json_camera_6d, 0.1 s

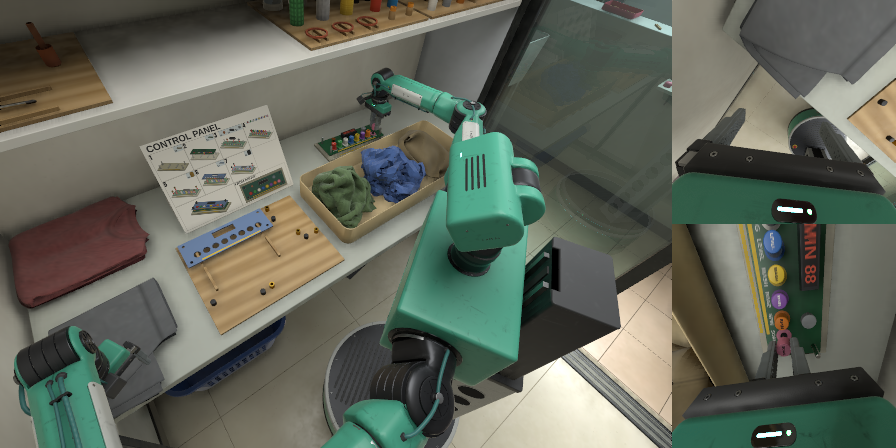R 168 -430 1419, -6 62 78, -62 -64 46, 19. L -425 325 641, -7 61 79, 40 -70 59, 110. Base. Camera 1752, 6 -62 -78
{"right": {"position": [0.168, -0.430, 1.419], "rotation": [-0.786, 0.455, -0.419, -0.615, -0.639, 0.461], "gripper": 0.019}, "left": {"position": [-0.425, 0.325, 0.641], "rotation": [-0.912, -0.360, 0.199, 0.405, -0.702, 0.586], "gripper": 0.110}, "base": [0.000, 0.000, 0.000]}

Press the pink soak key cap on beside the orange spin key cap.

{"right": {"position": [0.167, -0.431, 1.419], "rotation": [-0.786, 0.454, -0.419, -0.615, -0.639, 0.461], "gripper": 0.000}, "left": {"position": [-0.424, 0.325, 0.641], "rotation": [-0.912, -0.360, 0.199, 0.405, -0.703, 0.584], "gripper": 0.110}, "base": [0.000, 0.000, 0.000]}
